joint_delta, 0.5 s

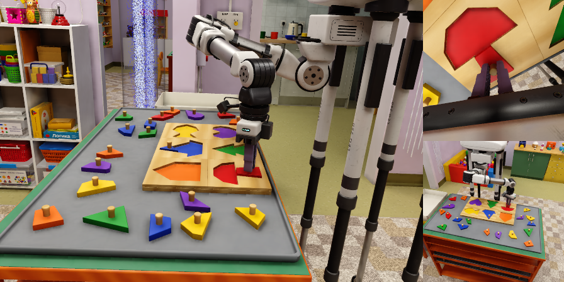R joints 5 108 -93 124 -76 78 139, 456 337 46, 0 0 -100, -38 -93 0, 13. Torso joints 547. Base. Camera 566 1123 388, -2 -94 -34, -100 0 4

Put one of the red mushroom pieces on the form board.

R500500499500499499500513
